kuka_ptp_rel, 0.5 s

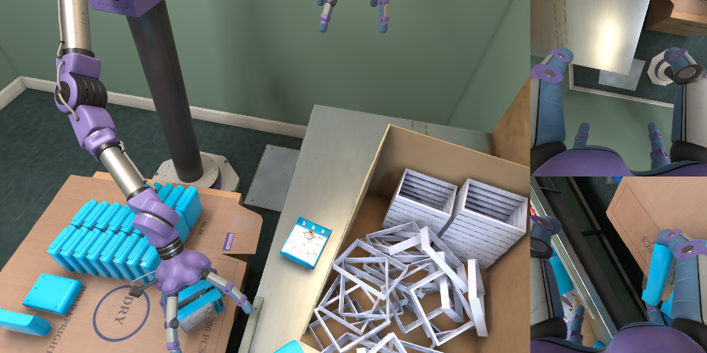R joints 18 44 47 46 -41 -114, 624 -821 753, 54 -38 -75, -3 88 -47, 195, tips 0 -124 170, 99 -1 180, -1 99 180, -124 0 170. L joints 85 -23 26 56 -146 144, 736 -37 1171, 0 0 -100, -46 -89 0, 195, tips 0 110 179, 110 0 179, 0 -110 179, -110 0 179. Camera 871 -1023 1615, -24 60 -77, 93 36 -1

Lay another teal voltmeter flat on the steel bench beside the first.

R: GRIP(183.8)
R: SET_index({index_x -8.6, index_y 3.8, index_z 1.4})
R: SET_middle({middle_x 3.4, middle_y -7.7, middle_z 1.7})
L: PTP_REL {A1 -0.03, A2 0.00, A3 0.05, A4 0.03, A5 -0.06, A6 0.04}
